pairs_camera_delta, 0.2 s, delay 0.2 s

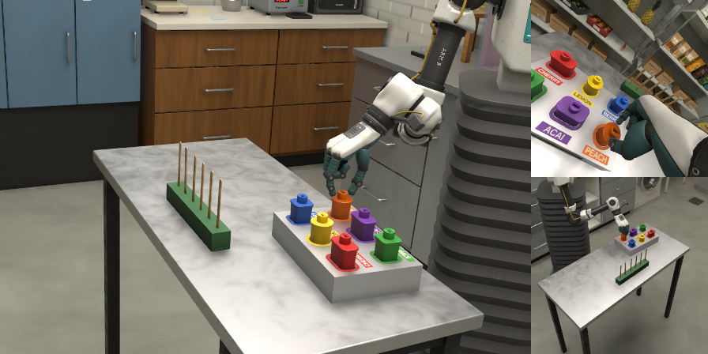R 156 25 1431, -11 93 36, -93 3 -36, 15, tips 15 26 124, 15 68 126, 7 43 73, -10 40 66, -22 39 59. Base. Camera 641, 7 -93 -36

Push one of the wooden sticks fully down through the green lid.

position x=-12 y=-30 z=-17 grip=-6 thumb thumb_x=+0 thumb_y=+2 thumb_z=+0 index index_x=+0 index_y=-4 index_z=+0 middle middle_x=-1 middle_y=+0 middle_z=+0 ring ring_x=+0 ring_y=+0 ring_z=-1 little little_x=+1 little_y=+0 little_z=+0 | base forward=+0 left=+0 turn_left=+0.0
